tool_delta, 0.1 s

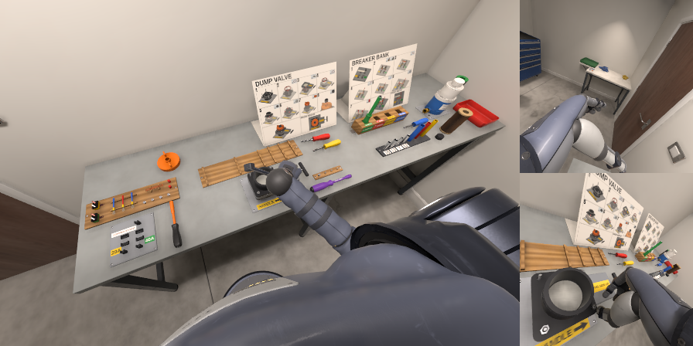R 84 638 379, 0 100 8, 42 -7 90, 7, tips 15 30 125, 15 63 126, 7 43 73, -10 40 66, -21 38 58. L -506 152 99, -65 54 53, 63 0 78, 96, tips 15 12 123, 21 -106 124, 4 -106 125, -13 -107 122, -28 -104 102. Base. Head -22 57. Camera 1615, 0 84 54, 100 0 0

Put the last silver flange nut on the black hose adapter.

R477529484491508514499t501500500i500500500m500500500r500500500l500500500 L500500499 B500500500 E501499
